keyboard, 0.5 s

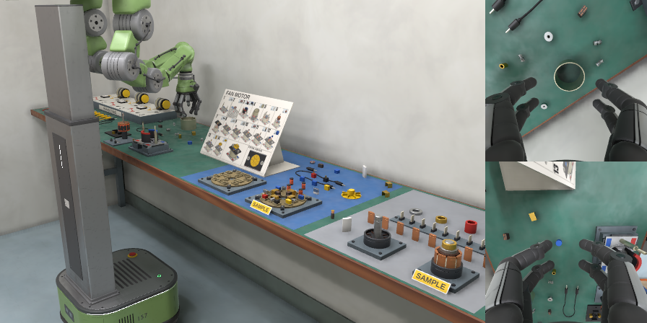R -251 482 2241, 1 100 -1, -77 0 -64, 40, tips 19 -28 147, 18 28 147, -18 28 146, -18 -28 146. L -295 496 2577, 1 100 1, 2 -1 100, 89, tips 18 53 147, 18 -53 146, -18 -53 147, -18 53 147. Base. Camera 641, 0 30 95, 100 2 0

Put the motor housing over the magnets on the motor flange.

R> d2 f1 L> d2 f1
